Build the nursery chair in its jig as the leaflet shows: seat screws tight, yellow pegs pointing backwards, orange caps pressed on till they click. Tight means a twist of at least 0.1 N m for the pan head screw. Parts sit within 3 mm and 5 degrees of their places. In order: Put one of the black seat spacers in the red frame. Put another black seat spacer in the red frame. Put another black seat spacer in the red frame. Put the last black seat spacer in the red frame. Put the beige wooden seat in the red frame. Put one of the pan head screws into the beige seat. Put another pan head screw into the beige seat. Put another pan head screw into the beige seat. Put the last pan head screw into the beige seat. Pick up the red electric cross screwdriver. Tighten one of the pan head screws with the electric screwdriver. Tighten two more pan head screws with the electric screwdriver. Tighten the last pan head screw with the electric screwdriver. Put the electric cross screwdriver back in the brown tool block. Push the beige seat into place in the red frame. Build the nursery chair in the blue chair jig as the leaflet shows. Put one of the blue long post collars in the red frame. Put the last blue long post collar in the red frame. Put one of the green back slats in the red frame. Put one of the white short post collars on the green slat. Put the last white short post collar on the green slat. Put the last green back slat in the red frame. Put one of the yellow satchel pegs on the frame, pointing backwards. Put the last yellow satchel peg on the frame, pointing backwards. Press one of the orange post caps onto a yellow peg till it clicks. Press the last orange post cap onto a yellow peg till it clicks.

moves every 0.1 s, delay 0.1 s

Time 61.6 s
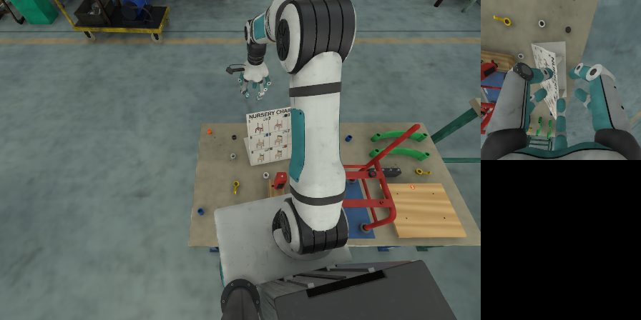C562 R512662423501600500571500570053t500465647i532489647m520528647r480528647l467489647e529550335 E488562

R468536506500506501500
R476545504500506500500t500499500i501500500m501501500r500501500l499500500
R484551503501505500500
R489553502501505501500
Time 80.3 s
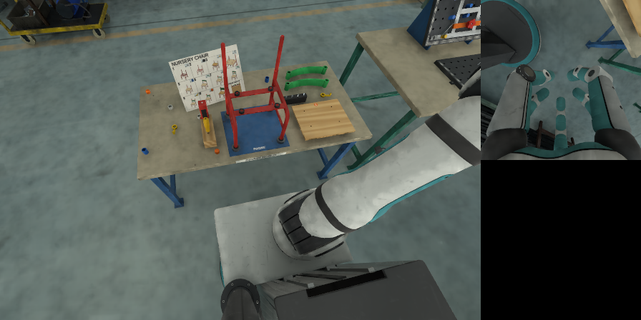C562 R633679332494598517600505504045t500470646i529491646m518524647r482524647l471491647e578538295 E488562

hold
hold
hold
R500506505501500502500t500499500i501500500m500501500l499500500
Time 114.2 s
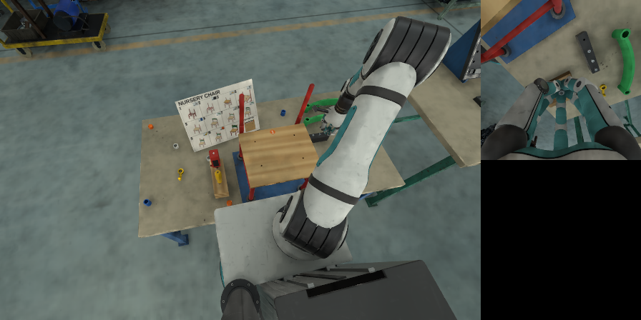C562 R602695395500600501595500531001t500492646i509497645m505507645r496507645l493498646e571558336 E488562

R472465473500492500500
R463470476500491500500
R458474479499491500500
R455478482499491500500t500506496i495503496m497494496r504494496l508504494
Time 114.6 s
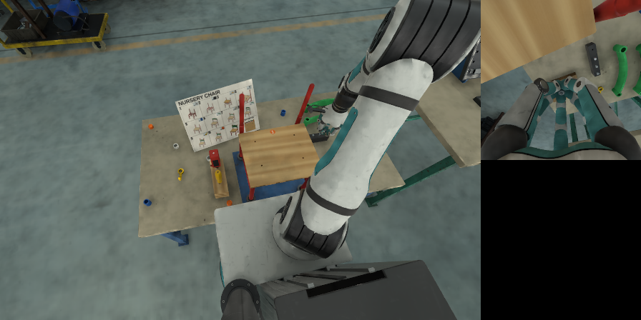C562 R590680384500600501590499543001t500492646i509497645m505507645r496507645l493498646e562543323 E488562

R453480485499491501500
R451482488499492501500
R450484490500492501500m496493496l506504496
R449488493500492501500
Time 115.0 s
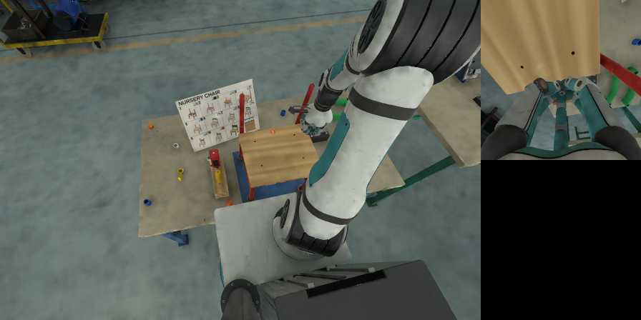C562 R569672378500600500584500554001t500493645i509497645m506508645r496507645l494498645e551535313 E488562

R448491495500493501500
R448496497500494501500
R448501498500494501500
R448506499499496501500
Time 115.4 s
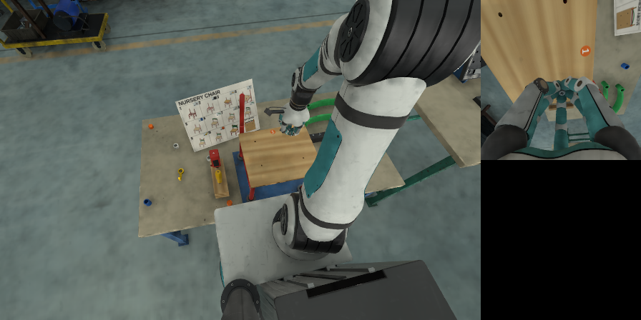C562 R547669377500600501578499563001t500493645i509497645m506508646r496507646l493498645e543532307 E488562

R449509500500497501500
R452511501
R456512500500500501500
R467510501
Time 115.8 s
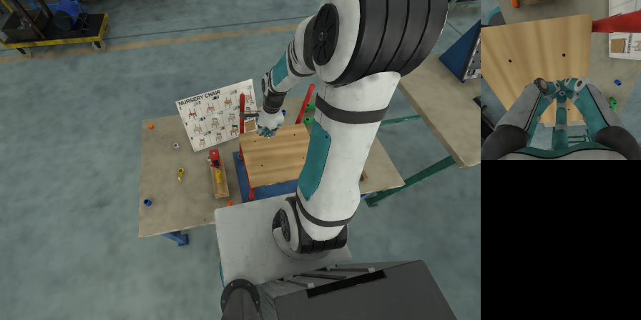C562 R525673377500600500575500566001t500493645i509497645m506508646r496507646l493498645e536533310 E488562

R479508501
R491504500i495503498r503493496l506505496
R498501499
hold
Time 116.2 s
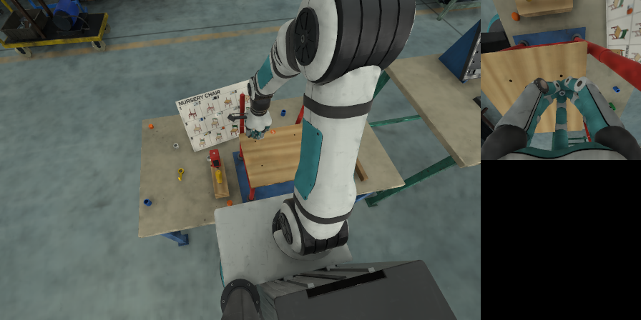C562 R517677377500600500575500566001t500493645i509498645m506508646r496507646l493498645e532535314 E488562

hold
Rt501505497i495503496l508502495
hold
R503499499r504492495l507502496
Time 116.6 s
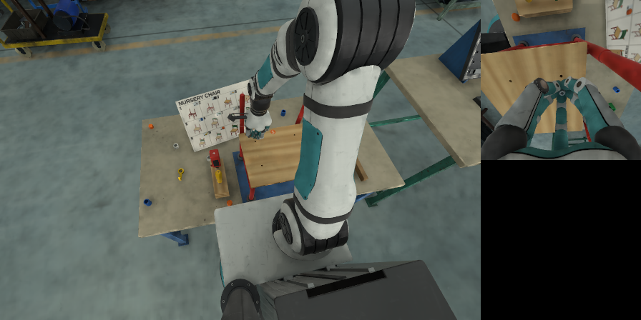C562 R517677377500600500575500566001t500493645i509498645m506508646r496507646l493498645e531535314 E488562

hold
hold
hold
Rt501505497i495502497m495492495l507504495
R501500499
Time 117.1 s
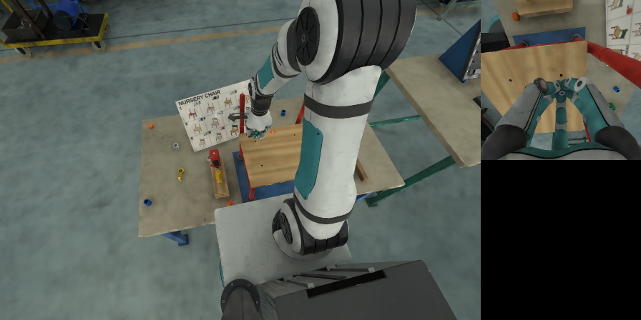C562 R517677377500600500575500566001t500493645i509498645m506508646r496507646l494498645e532535314 E488562

hold
hold
hold
R501505499
R500512499t501505498l506505496
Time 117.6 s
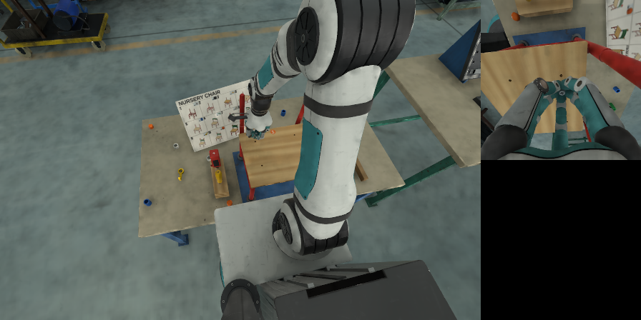C562 R517677377500600500575500566001t500493645i509497645m506507646r496507646l494498645e532535314 E488562

R500516500
R500515500
R501511499
R501507498
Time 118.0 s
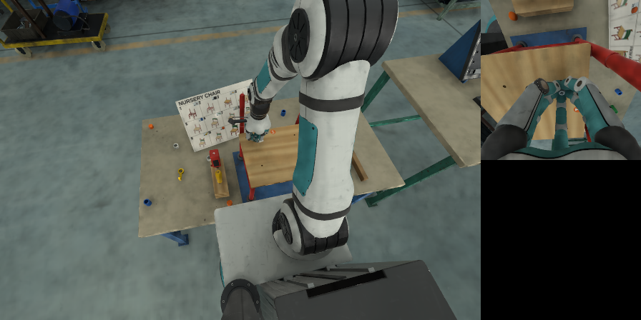C562 R517683377500600500575500566001t500493646i509497645m506507646r496507646l493498645e530538319 E488562

R502505499
R501503499t501505497i495502498l507506495
R501502499
hold
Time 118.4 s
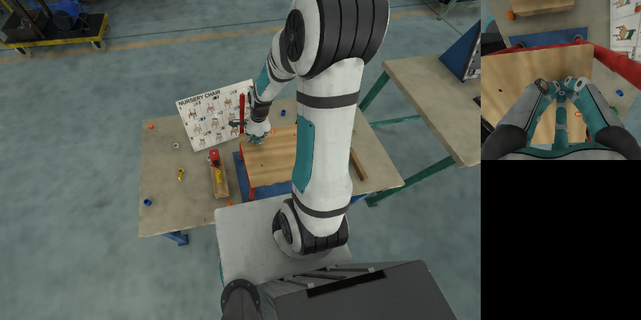C562 R517686377500600500575500566001t500493646i509497645m506507646r496507646l493498645e530539321 E488562

hold
Rt501504498i497502498m496494496r503494497l505504496
Rt500501499i499501499m499498499r501498499l502501499
Rt500499500i501500500m500501500r499500500l500499500
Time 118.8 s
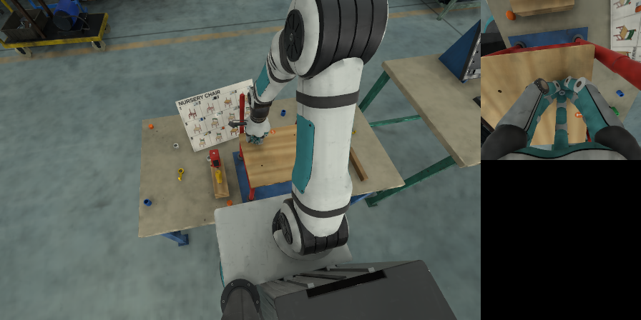C562 R517686377500600500575500566001t500493646i509497646m506507646r496507646l493498645e530539321 E488562

Rl499500500
Rt500499500i501500500m501501500r500501500l499500500
Rt500499500r500501500l499500500
Rt500497500i503499500m502502500r498503500l497499500
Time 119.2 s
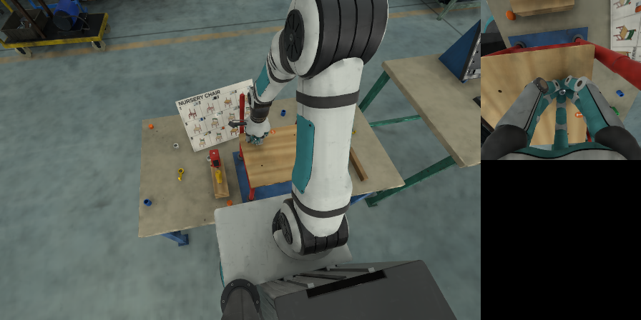C562 R517686377500600500575500566004t500491646i511497646m507509646r495508646l492498646e530539321 E488562

Rt500496500i504499500m502503500l496499500
Rt500496500i503499500l496499500
Rr498502500l497499500
hold
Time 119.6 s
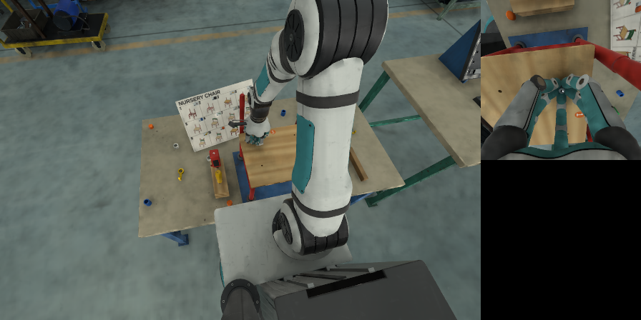C562 R517686377500600500575500566011t500487646i514496646m509511646r493511646l489497646e530539321 E488562

Rt500499500
Rr499500500
Rl499499501
hold
Rt500498500i502499500m501502500r498502500l497499500
Rt500494500i505498500m503504500r496505500l494498500
Rt500494500i506498500m503505500l494498500
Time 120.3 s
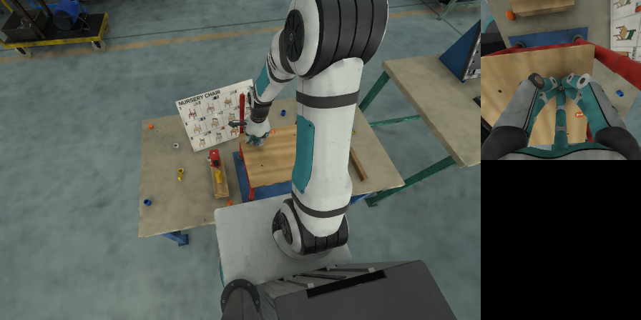C562 R517686377500600500575500566015t500484646i515495646m509513646r491512646l486495646e530539321 E488562

hold
hold
hold
R501498499
R501492499
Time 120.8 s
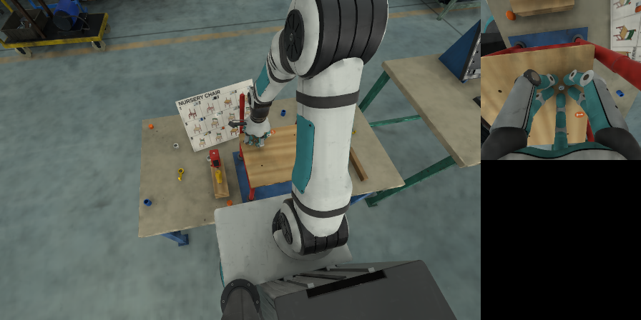C562 R517686377500600500575500566026t500479646i520494646m512517646r488517646l480494646e530539321 E488562

R502486499
R509485500
R517486500
R531486501
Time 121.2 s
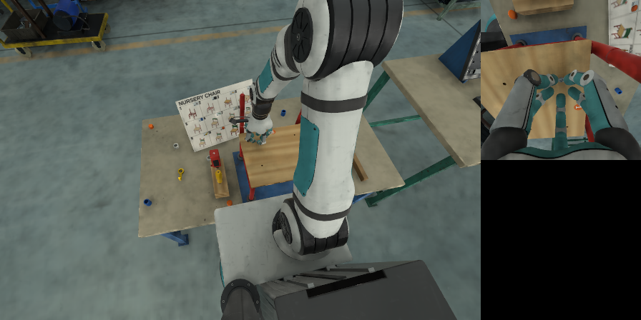C562 R519681377500600500575500566026t500479646i520494646m512517646r488517646l480494646e531537318 E488562

R543486502500500499500t500499500r499501500l499500500
R550488502500499499500
R553489503500498500500
R554491503500495500500
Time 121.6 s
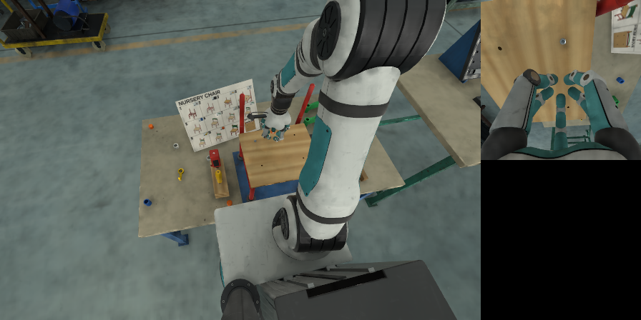C562 R537676378500600500575500566027t500478646i520494646m512517646r487517646l479494646e538535313 E488562

R554493504500492499500
R554497506500490499500
R554500507500489499500m501501500
R553505510500488499500
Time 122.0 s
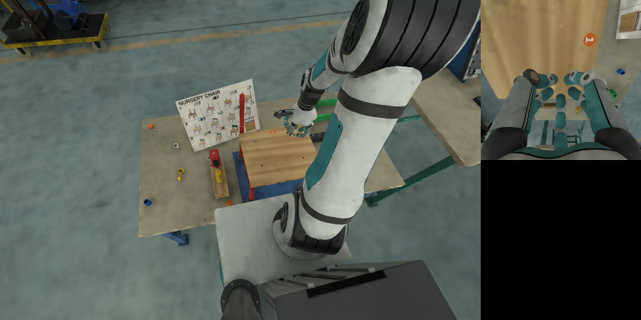C562 R560674381499600500566500575027t500478646i520494646m512517646r487518646l479494646e546535313 E488562

R551510513500487499500
R548516517500487499500
R544522521500487499500t500499500i501499500r500501500
R537528525500486499500
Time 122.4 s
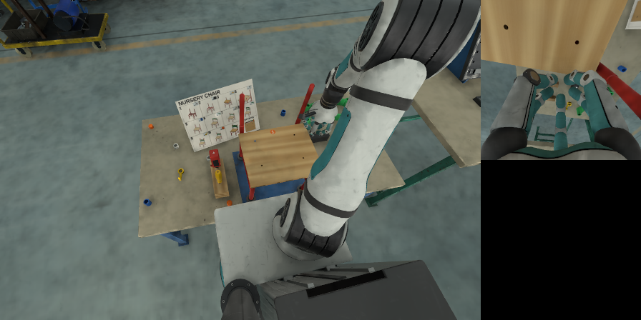C562 R582679387499600500551500586028t500478646i520494646m513518646r487518646l479494646e556540321 E488562

R532532527500486499500
R526536529501486499500
R521539529501487500500
R517541529501488500500
